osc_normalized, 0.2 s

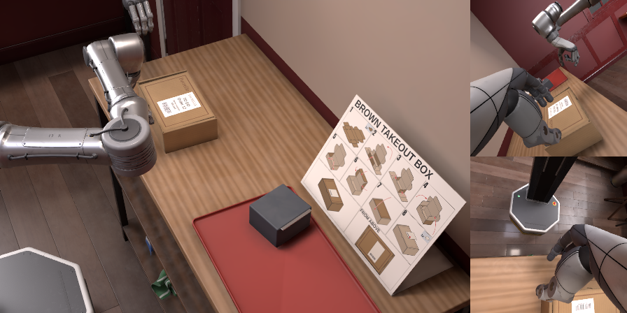R 518 -106 173, 43 -25 -87, -75 43 -50, 31, tips 13 18 134, 16 83 135, 7 47 80, -11 44 71. L 631 260 223, 0 -42 -91, 0 91 -42, 50, tips 13 -17 134, 25 -84 135, 7 -84 135, -12 -84 131. Base. Camera 267 -1413 1333, 27 66 -70, 92 -38 -1

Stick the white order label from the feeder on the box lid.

done
